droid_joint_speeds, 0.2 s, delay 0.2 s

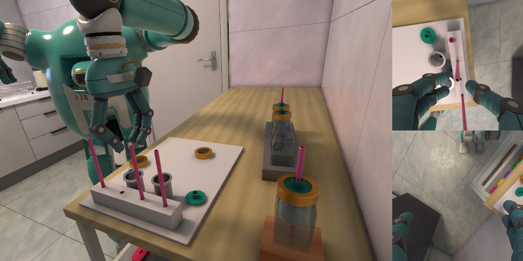R joints 132 75 -99 115 120 -84 -29, 394 -193 303, 0 0 -100, 0 100 0, 126, tips 0 -75 146, 12 74 147, -12 74 147. L joints 97 38 -66 59 -93 96 -10, 601 132 183, 0 0 -100, 63 -78 0, 22, tips 0 20 145, 12 -19 146, -12 -19 146. Torso joints 468. Base. Camera 981 178 337, -90 20 -38, 25 96 -8

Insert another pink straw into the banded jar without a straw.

[0.00, 0.00, 0.00, 0.00, 0.00, 0.00, 0.00, 0.00, 0.000, 0.000, 0.000, 0.000, 0.000, 0.000, 0.000, 0.000, 0.000, -0.06, -0.01, -0.02, 0.01, -0.03, -0.07, 0.00, 0.94, 0.000, -0.017, 0.000, 0.000, 0.012, 0.000, 0.000, 0.014, 0.000, 0.000, 0.000, 0.000, 0.00]
